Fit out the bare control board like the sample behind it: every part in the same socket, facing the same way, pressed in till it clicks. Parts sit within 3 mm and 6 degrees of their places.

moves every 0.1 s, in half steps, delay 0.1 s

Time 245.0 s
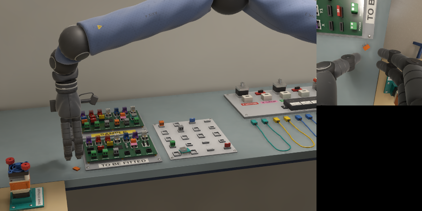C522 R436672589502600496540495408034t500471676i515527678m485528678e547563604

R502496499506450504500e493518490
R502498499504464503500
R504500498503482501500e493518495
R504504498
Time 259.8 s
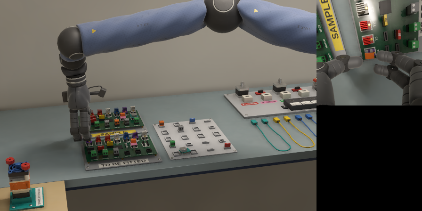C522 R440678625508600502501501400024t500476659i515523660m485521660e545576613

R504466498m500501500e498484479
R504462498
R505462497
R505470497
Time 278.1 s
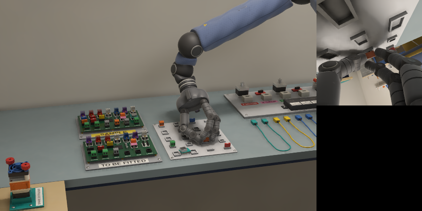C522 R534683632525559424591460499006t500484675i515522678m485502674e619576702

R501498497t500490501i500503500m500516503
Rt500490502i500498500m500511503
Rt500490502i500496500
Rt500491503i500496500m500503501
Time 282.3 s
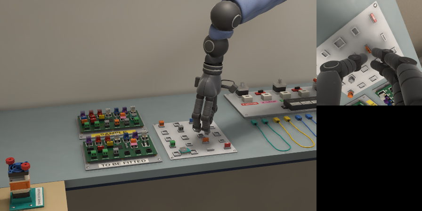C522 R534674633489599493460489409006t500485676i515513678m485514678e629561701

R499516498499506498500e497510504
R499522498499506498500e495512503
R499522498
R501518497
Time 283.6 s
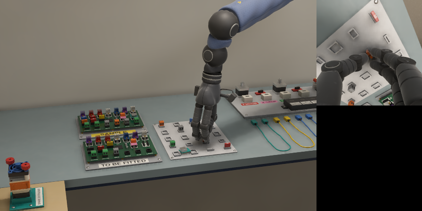C522 R534682633489599492457489411000t500488676i515510678m485510678e626565701

Rt500502499i500498499m500498499
Rt500505498i500495498m500497498
Rt500507497i500494497m500495498
Rt500506497
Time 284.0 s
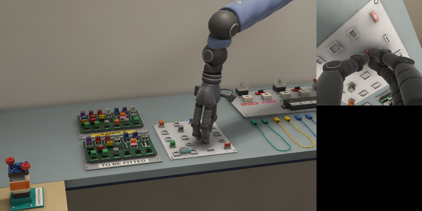C522 R534682633489599492457489411000t500490676i515509678m485507677e626565701

Ri500493497m500497499
Rt500505498
hold
R501496497t500508496i500491496m500496498
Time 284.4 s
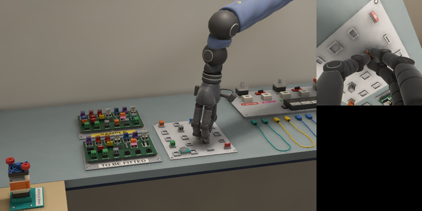C522 R534682633489599492457489411000t500491676i515509678m485505676e626565701

R501486497t500518491i500483492m500488494
R501474497t500528483i500475487m500480489
R498464496t500528483i500474486
R491460495m500482490
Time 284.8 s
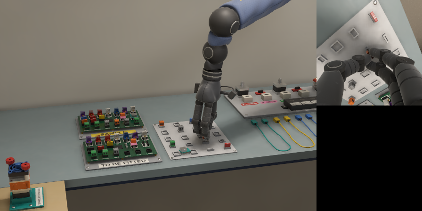C522 R534677633489599492457488411000t500494674i515509677m485502675e627563701

R473458491500502500500t500526484i500473486e487478487
R450460485497502499500e469476477
R422468478497504499500
R403482474496504497500
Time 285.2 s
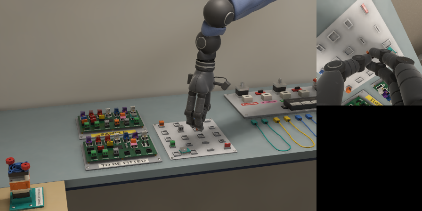C522 R524670631490599491455487412000t500494674i515509677m485502675e621558696

R392492471496504497500
R387496471496504500500
R387498471496506500500e415510450
R390498472496506502500e417510445
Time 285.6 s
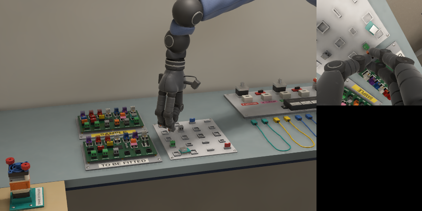C522 R501669625492599488452485414000t500494674i515508677m485502675e602559686

R389498470496504502500e415516441
R387498471496504502500e416520439
R386496472496506502500e418518433
R387498471496506500500e417522427
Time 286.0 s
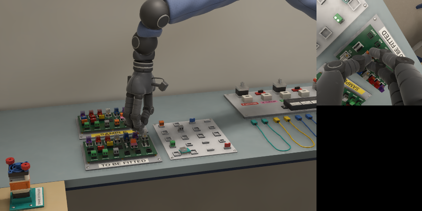C522 R477669619492599485449483416000t500494674i515508677m485502675e584562672

R389500470496504500500e419524422
R392502471496504502500
R404508474497504504500
R421516479499504503500
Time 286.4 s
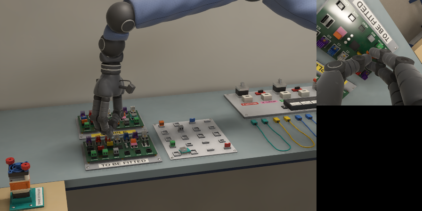C522 R454670613492598481447480418000t500494674i515508677m485502675e568566655

R446524486499504503500
R469528491
R487522497
R497512499
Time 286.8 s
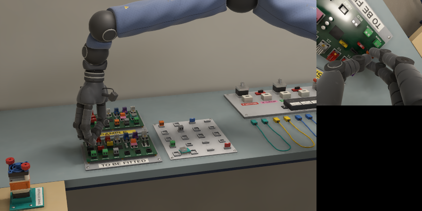C522 R446675612492598481445479419000t500494674i515508677m485502675e562572648

hold
hold
hold
R503500496501502502500
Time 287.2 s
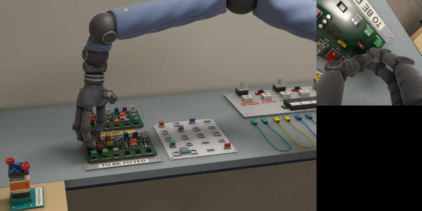C522 R446676612491598481445479419000t500494674i515508677m485502675e562572649

R502502495504502504500t500525485i500473485
R500504496
R498504496
R498506496
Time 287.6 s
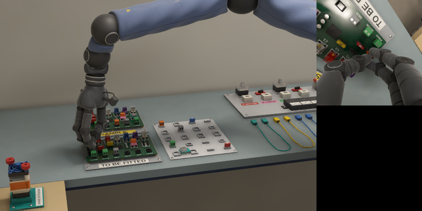C522 R446677611489598483445480419000t500494674i515508677m485502675e562573650

R499508498
R499510498499500498500
R501512497501500497500
R501512497
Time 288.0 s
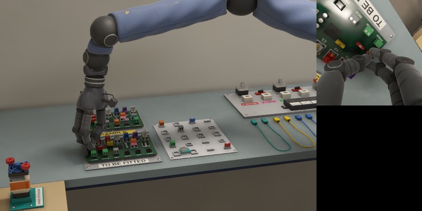C522 R446678611490598482445480419000t500494674i515508677m485502675e561574649

hold
R502510499501502497500
hold
hold
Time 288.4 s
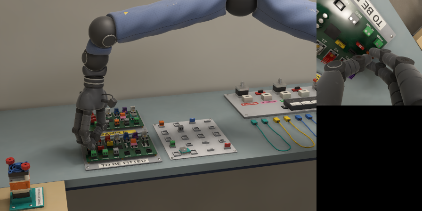C522 R446678611491598483444481419000t500494674i515508677m485502675e561574648

R502518499502500499500
R504528498503500496500
R504536498502500495500t500526484i500475488
R501540497
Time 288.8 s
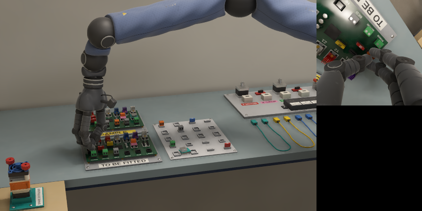C522 R446680612493598483444482419000t500495673i515508677m485502675e559575646

R501532497
hold
R501532497504500498500
hold
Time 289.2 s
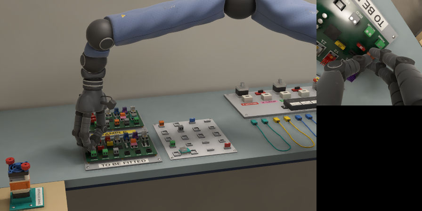C522 R446680612493598482444482419000t500495673i515508677m485502674e559576645

hold
hold
R498532496
R496532496
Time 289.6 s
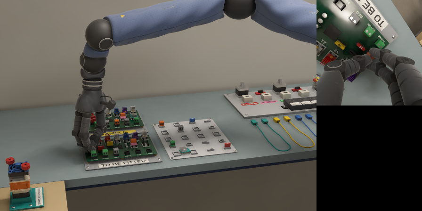C522 R446681612493598483444482419000t500495673i515508677m485502674e558576645

R496530496
hold
R498524496
hold
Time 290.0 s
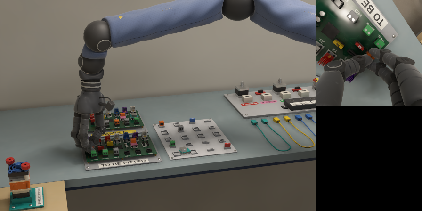C522 R445681611494598483444483419000t500495673i515509677m485502674e558576644

hold
R498510496t500513494i500487495m500491496e497500495
R498498496t500499500i500499500m500499500
R498496496t500499500i500501500m500501500
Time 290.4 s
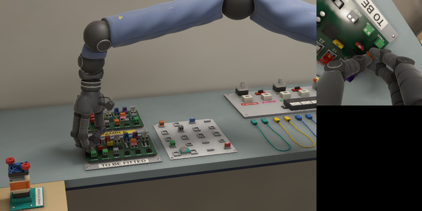C522 R445681611494598483444483419000t500494673i515509677m485503675e558575643

R499494498t500498500i500502500m500502500
R500482500i500502500
R502468499501498502500t500499500
R512452501501490502500
